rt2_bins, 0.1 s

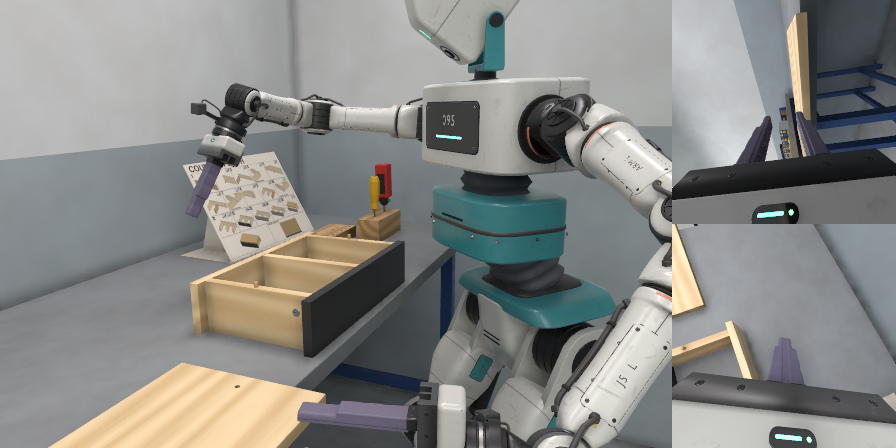R 631 -208 208, 48 13 -87, 26 -97 0, 0. L 556 435 60, 87 -50 0, 1 0 -100, 46. Base. Camera 687 969 420, -29 -93 -21, -95 31 -3

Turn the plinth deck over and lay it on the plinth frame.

0 128 128 128 128 128 128 255 134 131 116 128 128 128 164 128 128 128
